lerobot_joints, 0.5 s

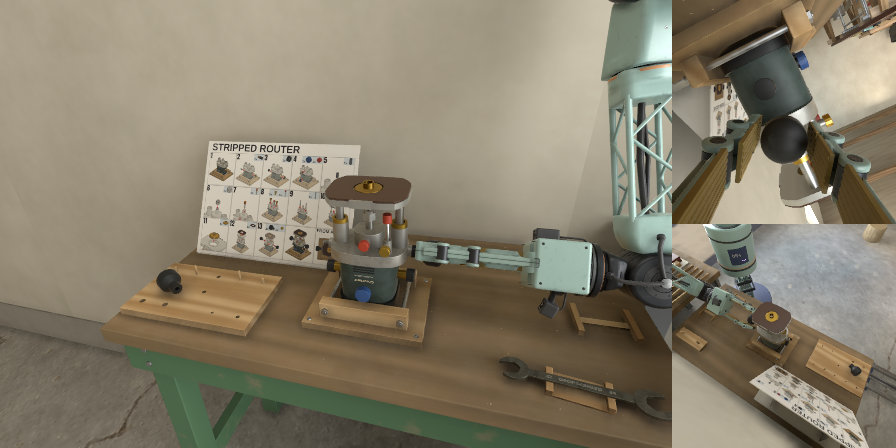R joints 34 72 132 108 98 10, 700 -75 899, 81 58 0, -49 68 55, 55. Torso joints 162. Base. Camera 308 414 1276, 73 -52 -45, -60 -80 -6
{"j1.pos": 34.4, "j2.pos": 72.2, "j3.pos": 132.2, "j4.pos": 108.4, "j5.pos": 98.3, "j6.pos": 10.0, "grip.pos": 32, "t1.pos": 161.5, "forward.pos": 0.0, "left.pos": 0.0, "turn_left.pos": 0.0}

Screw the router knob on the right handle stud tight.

{"j1.pos": 34.5, "j2.pos": 72.1, "j3.pos": 132.1, "j4.pos": 108.1, "j5.pos": 98.1, "j6.pos": -12.5, "grip.pos": 23, "t1.pos": 161.5, "forward.pos": 0.0, "left.pos": 0.0, "turn_left.pos": 0.0}
